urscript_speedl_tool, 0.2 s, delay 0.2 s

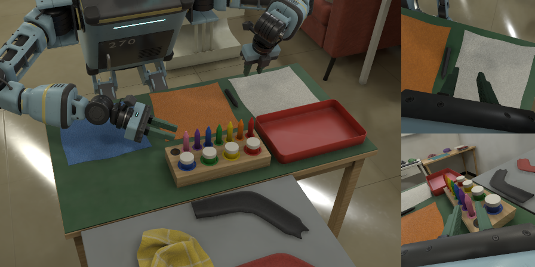R -69 868 978, 95 28 -12, -13 0 -99, 28. L 182 861 1277, -13 94 32, 94 1 35, 37. Base. Camera 1731, 1 67 75, 100 -1 0

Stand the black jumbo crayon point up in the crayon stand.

speedl(in_tool([-0.012, -0.003, -0.075, -0.34, -0.47, 0.24]), a=5) # right
rq_move(183) # right
speedl(in_tool([0.000, 0.000, 0.000, 0.00, 0.00, 0.00]), a=5) # left
rq_move(170) # left
set_base([0.000, 0.000, 0.00])
